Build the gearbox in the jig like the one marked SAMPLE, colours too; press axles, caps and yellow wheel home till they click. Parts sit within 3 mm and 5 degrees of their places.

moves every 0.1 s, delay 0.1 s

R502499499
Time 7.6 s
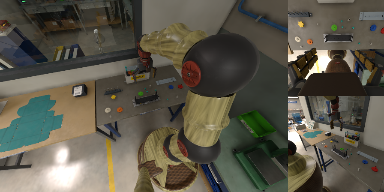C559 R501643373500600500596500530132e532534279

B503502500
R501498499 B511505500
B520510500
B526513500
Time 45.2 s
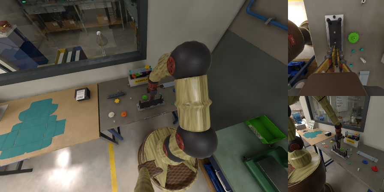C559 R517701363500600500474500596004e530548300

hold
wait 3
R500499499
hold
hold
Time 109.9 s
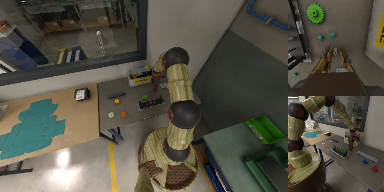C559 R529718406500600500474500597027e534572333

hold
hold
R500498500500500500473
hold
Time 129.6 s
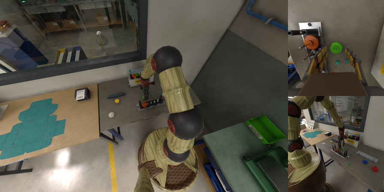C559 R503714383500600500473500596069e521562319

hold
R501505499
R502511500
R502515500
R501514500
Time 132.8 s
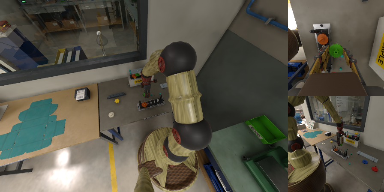C559 R506695373500600501473499596051e526549302

R512493465
R509505474
R505511486
R502510495
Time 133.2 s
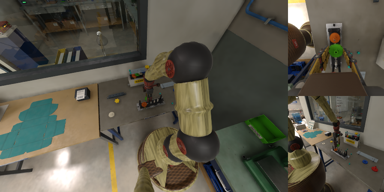C559 R509696362500600500473500596051e528546296

hold
hold
hold
hold
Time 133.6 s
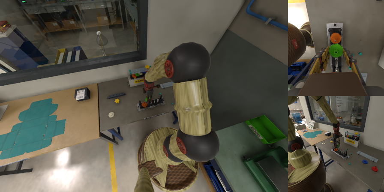C559 R509697361500600500473500596051e528547296

hold
hold
hold
R501499499
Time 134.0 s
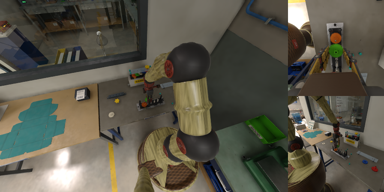C559 R509697361500600500473500596051e528547297

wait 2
R501500499
R502502499
R502503500
R501504500
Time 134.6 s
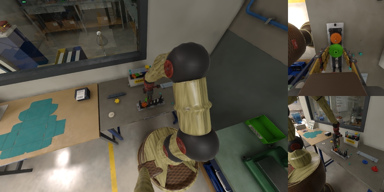C559 R509698361500600500473500596051e528547297

R501504499
R501503499
R501501499
hold
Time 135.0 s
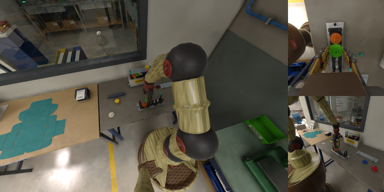C559 R509700361500600500473500596051e528548299

hold
R501508499
R501518500
R501525500
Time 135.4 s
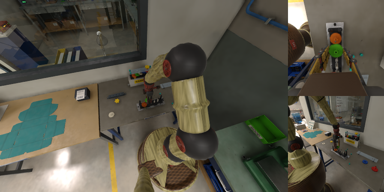C559 R509703361500600500473500596051e527550302

R501525500
R501519499
R501511499
R501504499
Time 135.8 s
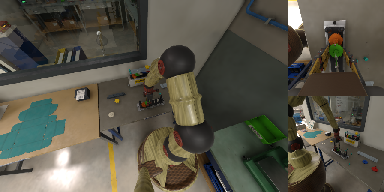C559 R509713361500600500473500596051e525555307

hold
hold
R501499499500500500514
hold
hold
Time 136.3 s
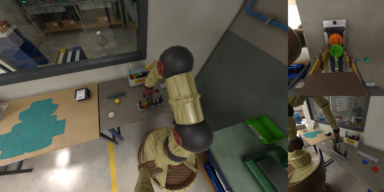C559 R509714361500600500473500596051e525555308

hold
hold
hold
hold
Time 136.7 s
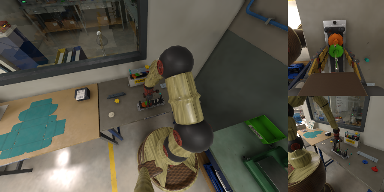C559 R509714361500600500473500596065e525555308

hold
R501496500
R501488500
R501478499
R501469498
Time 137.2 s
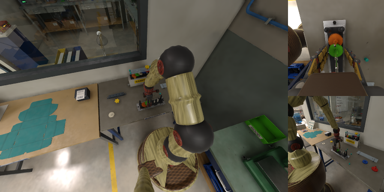C559 R509711361500600500473500596065e526553304

R498464498500500500504
R488467496
R476474492
R463484487
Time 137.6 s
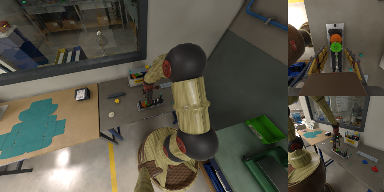C559 R503696360500600500473500596066e526547295

R454490485
R450496484
R449500483
R450503483500500501500
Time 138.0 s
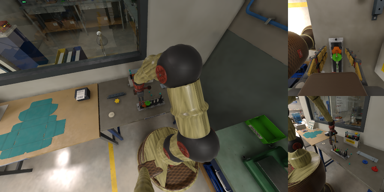C559 R483694353501600500473500596069e518546293

R451505483
R450507483
R450508483
R450510484
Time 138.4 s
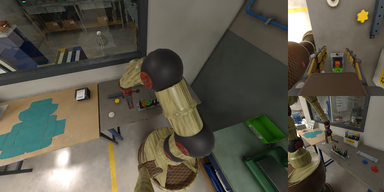C559 R461698346501600500474500596069e507550293

R451511484
R451512484
R451513484
R453515484
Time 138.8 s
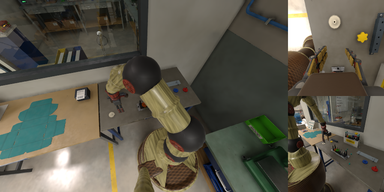C559 R442702341501600500474500596069e494556294

R457516485
R465517488
R474516491
R486513494
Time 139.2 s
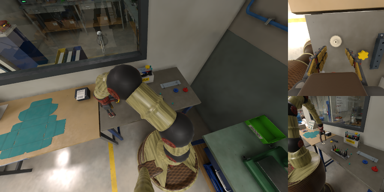C559 R425710335501600500473500596069e483564295

R495509497
R500505499
hold
hold
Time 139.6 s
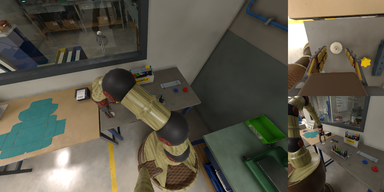C559 R422714334500600500473500596069e481566295

hold
R501504500
R502510500
R502514500
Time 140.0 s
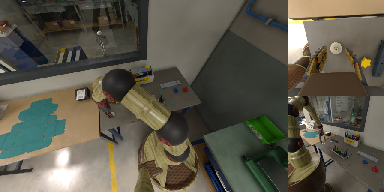C559 R422716334500600500473500596069e480567296

R501514500
R501510499
R502505499
R502501499
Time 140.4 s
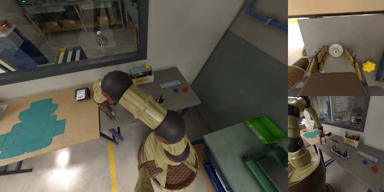C559 R422722334500600500473500596069e478570297

hold
hold
R501498500500500500460
R501498500500500500460
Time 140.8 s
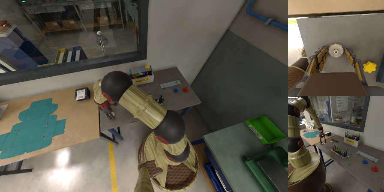C559 R422722334500600500473500596069e478570297

R501498499500500500460
hold
hold
R501498500500500500460
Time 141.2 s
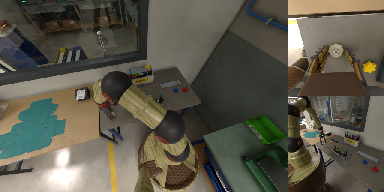C559 R422722334500600500473500596057e478570297

R501498500500500500460
R501498499500500501490
R502498499500500501490
R502498499500500500490
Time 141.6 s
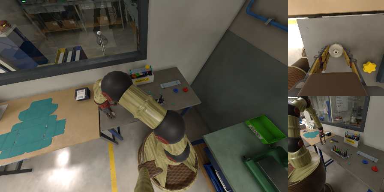C559 R422722334500600500473500596051e478570297

hold
hold
hold
hold
R505489501
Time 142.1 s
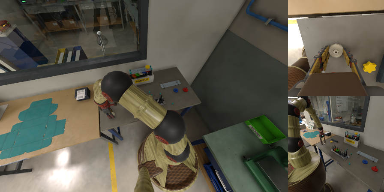C559 R422722334500600500473500596051e478570297

R512479503
R525473507
R539472511
R547473513
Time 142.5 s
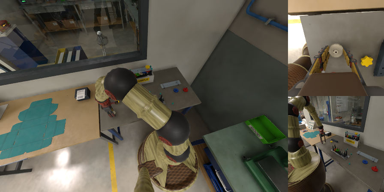C559 R430714337499600500473500596051e488562296

R550476515
R551480515
R551481515
R552482515
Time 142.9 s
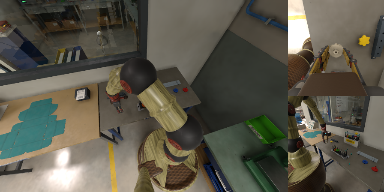C559 R453703344499600500473500596051e502553295

R553483516
R553485516
R553486516
R554487516
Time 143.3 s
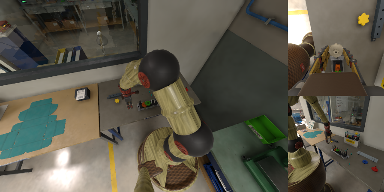C559 R472698350499600500473500596051e515548293

R554488516
R554489517
R554491517
R554494516
